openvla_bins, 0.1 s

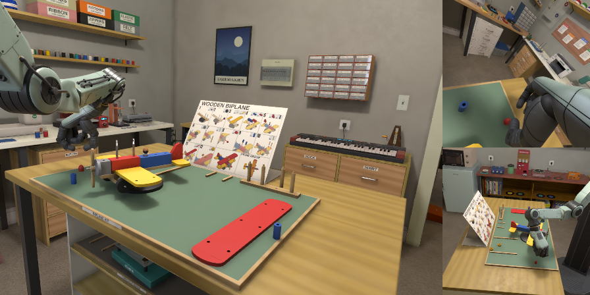R -479 12 949, 0 96 27, -100 0 0, 14, tips 22 33 129, 23 80 130, 8 53 90, -13 48 79. Base. Camera 332, 5 -97 -22

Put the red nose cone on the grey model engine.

126 131 133 123 136 133 33 128 128 128 128 128 128 128 128 128 128 128 128 128 128 128
